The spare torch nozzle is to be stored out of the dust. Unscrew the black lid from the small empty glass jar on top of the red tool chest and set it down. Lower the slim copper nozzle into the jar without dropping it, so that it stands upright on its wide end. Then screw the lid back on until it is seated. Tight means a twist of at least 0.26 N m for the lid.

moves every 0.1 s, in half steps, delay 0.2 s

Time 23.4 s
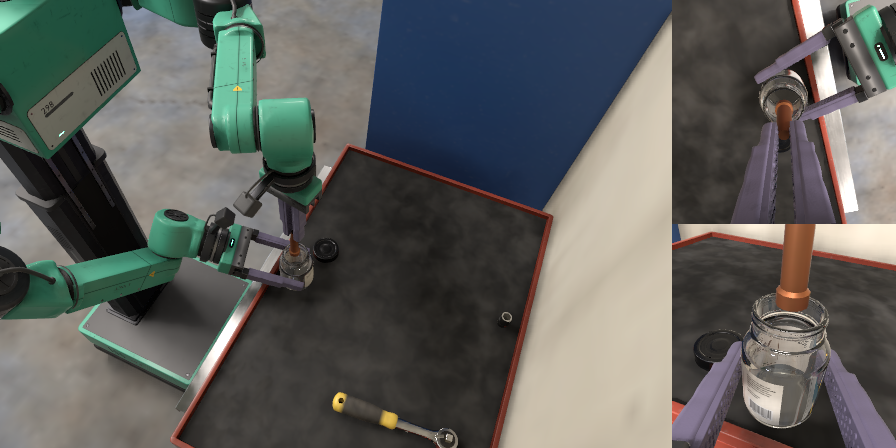C556 R496698355594531488487501401059e397642317 L492670355500600500417500556009e464617425

L499534503
L500548504
L500552504
L500546504
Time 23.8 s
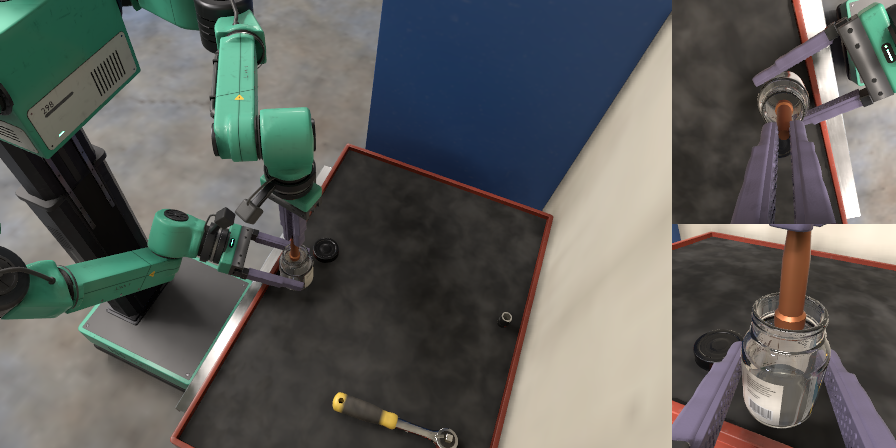C556 R496698355594531488487501401059e397642317 L493676355500600500417500556009e464620425

L497536503
L497526503
L497518503
L497510503
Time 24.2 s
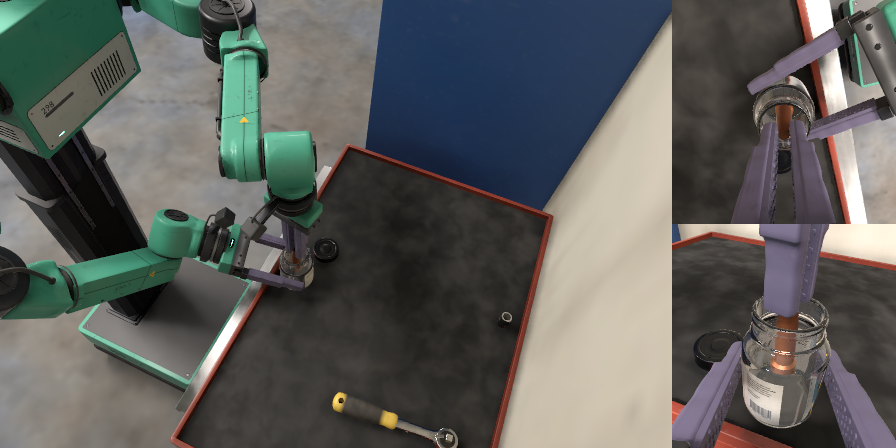C556 R496698355594531488487501401059e397642317 L493685355500600500417500556009e464624425

hold
hold
L500496504502500499500
hold
